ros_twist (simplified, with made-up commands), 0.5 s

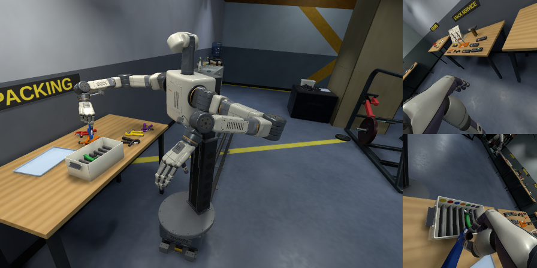R 534 -306 219, 6 -7 -100, -1 100 -7, 4, tips 15 34 125, 15 61 126, 7 44 66, -10 42 59, -22 41 53. L 400 480 303, 0 1 -100, -100 -8 0, 96, tips 15 12 123, 21 -106 124, 4 -106 125, -13 -107 122, -28 -104 102. Base. Camera 688 1000 767, -55 -71 -44, -81 58 7

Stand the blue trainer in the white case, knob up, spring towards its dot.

right_twist: {linear: {x: -0.025, y: 0.160, z: 0.000}, angular: {x: -0.05, y: 0.13, z: 0.73}}
right_gripper: {position: 0.000}
right_thumb: {thumb_x: 0.000, thumb_y: 0.000, thumb_z: 0.000}
right_index: {index_x: 0.000, index_y: 0.000, index_z: 0.000}
right_middle: {middle_x: 0.000, middle_y: 0.000, middle_z: 0.000}
right_ring: {ring_x: 0.000, ring_y: 0.000, ring_z: 0.000}
right_little: {little_x: 0.000, little_y: 0.000, little_z: 0.000}
left_twist: {linear: {x: 0.000, y: 0.000, z: 0.000}, angular: {x: 0.00, y: 0.00, z: 0.00}}
left_gripper: {position: 0.096}
left_thumb: {thumb_x: 0.000, thumb_y: 0.000, thumb_z: 0.000}
left_index: {index_x: 0.000, index_y: 0.000, index_z: 0.000}
left_middle: {middle_x: 0.000, middle_y: 0.000, middle_z: 0.000}
left_ring: {ring_x: 0.000, ring_y: 0.000, ring_z: 0.000}
left_little: {little_x: 0.000, little_y: 0.000, little_z: 0.000}
cmd_vel: {linear: {x: 0.000, y: 0.000}, angular: {z: 0.000}}
